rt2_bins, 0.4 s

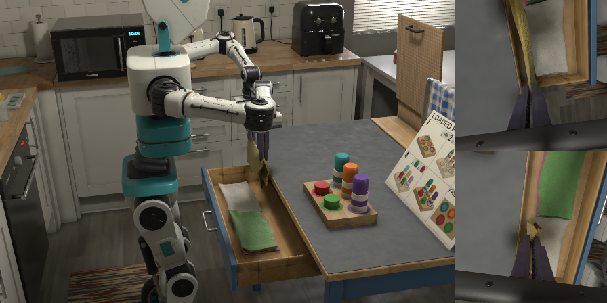R 389 -121 932, 0 -1 -100, -100 -1 0, 5. L 385 72 932, 0 0 -100, -100 -2 0, 5. Base. Camera 3 -1851 1776, 13 90 -42, 99 -16 -3

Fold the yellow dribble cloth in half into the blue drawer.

0 128 128 128 128 128 128 243 128 128 128 128 128 128 243 128 128 128
